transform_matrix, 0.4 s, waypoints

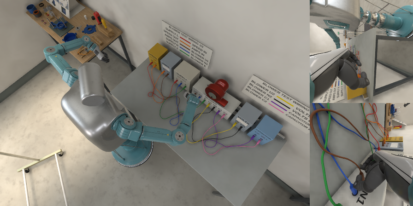R 593 -311 50, 62 -18 -77, 0 97 -22, 13, tips 17 27 107, 17 67 108, 6 44 74. L 380 424 140, 58 -27 -77, 42 91 0, 13, tips 17 -27 107, 17 -67 108, 6 -44 74. Base. Camera 22 -631 1358, 23 35 -91, 68 -72 -11
right matrix: -0.787 -0.001 0.616 0.593 -0.139 0.975 -0.176 -0.311 -0.600 -0.224 -0.768 0.050; gripper: 0.013; thumb: 0.017 0.027 0.107; index: 0.017 0.067 0.108; middle: 0.006 0.044 0.074
left matrix: -0.698 0.421 0.579 0.380 0.325 0.907 -0.268 0.424 -0.638 0.001 -0.770 0.140; gripper: 0.013; thumb: 0.017 -0.027 0.107; index: 0.017 -0.067 0.108; middle: 0.006 -0.044 0.074
base: 0.000 0.000 0.000

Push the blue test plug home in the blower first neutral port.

right matrix: -0.788 0.000 0.616 0.574 -0.113 0.983 -0.144 -0.322 -0.606 -0.182 -0.774 0.083; thumb: 0.017 0.027 0.106; index: 0.017 0.066 0.108; middle: 0.007 0.044 0.075
left index: 0.017 -0.066 0.108
